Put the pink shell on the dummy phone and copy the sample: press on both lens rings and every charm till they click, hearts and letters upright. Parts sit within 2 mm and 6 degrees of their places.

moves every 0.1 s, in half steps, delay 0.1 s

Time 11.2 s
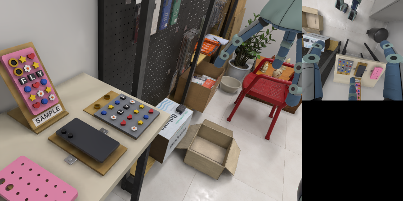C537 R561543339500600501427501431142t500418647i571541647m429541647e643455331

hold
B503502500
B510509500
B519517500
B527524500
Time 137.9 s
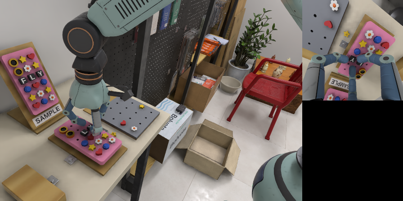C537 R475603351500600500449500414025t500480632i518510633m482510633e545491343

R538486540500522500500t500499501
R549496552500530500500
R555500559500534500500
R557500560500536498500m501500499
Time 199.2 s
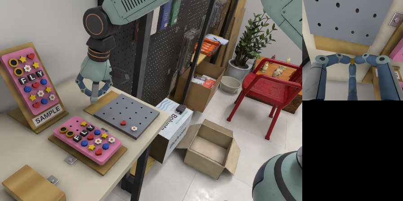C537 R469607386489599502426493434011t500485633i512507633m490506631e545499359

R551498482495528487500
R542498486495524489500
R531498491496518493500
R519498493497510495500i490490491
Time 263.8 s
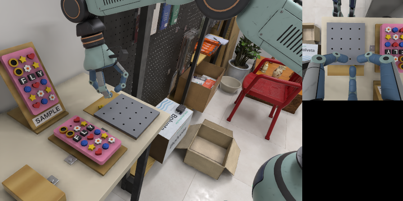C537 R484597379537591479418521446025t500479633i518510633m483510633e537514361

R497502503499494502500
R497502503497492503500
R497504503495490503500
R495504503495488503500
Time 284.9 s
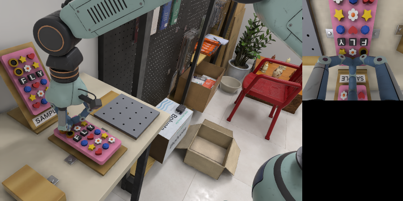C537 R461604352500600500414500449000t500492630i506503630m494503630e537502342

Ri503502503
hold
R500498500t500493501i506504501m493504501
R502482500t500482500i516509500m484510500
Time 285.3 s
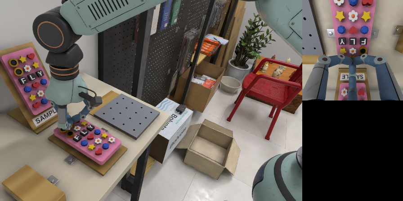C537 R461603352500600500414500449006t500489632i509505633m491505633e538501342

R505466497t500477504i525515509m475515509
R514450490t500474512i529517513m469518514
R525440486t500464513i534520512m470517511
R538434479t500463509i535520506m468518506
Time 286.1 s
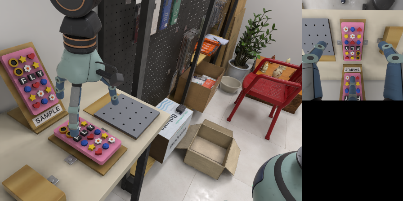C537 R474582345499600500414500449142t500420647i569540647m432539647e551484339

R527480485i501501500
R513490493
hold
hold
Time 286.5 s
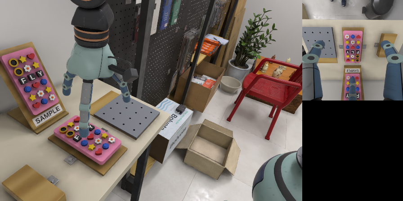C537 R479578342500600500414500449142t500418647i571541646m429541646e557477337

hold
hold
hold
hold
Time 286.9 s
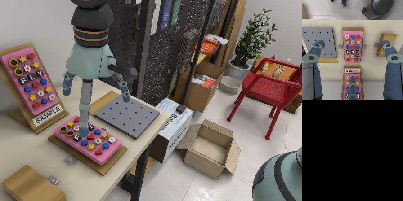C537 R478578342500600500414500449142t500418647i571541646m429541646e556478338

hold
hold
hold
hold
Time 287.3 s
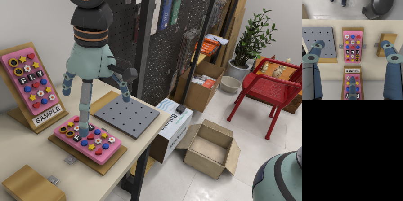C537 R478578342500600500414500449142t500418647i571541646m429541646e556478338

done
